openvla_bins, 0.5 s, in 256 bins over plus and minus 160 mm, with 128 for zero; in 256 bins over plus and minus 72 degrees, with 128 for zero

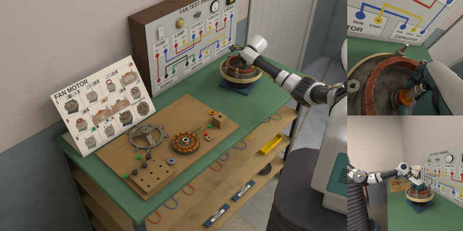R 338 -237 1741, -3 73 69, -6 -69 73, 17, tips 17 25 106, 18 68 107, 6 45 63, -10 43 56, -22 42 51. Base. Camera 1098, -4 -74 -67

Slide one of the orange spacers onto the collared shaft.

128 121 123 129 128 128 54 128 127 128 127 130 128 128 127 139 128 126 133 128 127 132 128 128 128
